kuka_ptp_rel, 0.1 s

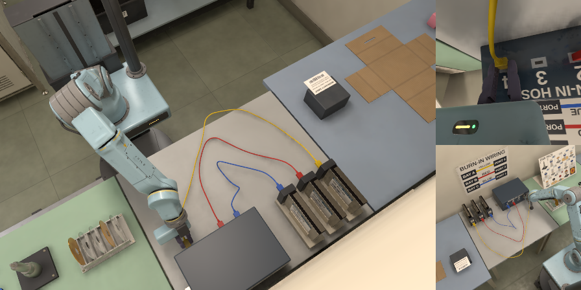R joints 14 41 23 99 117 -19 -114, 702 8 925, 57 -2 -82, 2 100 -1, 17. Torso joints 498. Base. Camera 944 3 1981, -40 22 -89, 54 84 -3

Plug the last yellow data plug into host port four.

PTP_REL {A1 0.16, A2 0.43, A3 0.42, A4 -0.66, A5 0.41, A6 -0.51, A7 -0.40}
GRIP(0.0)
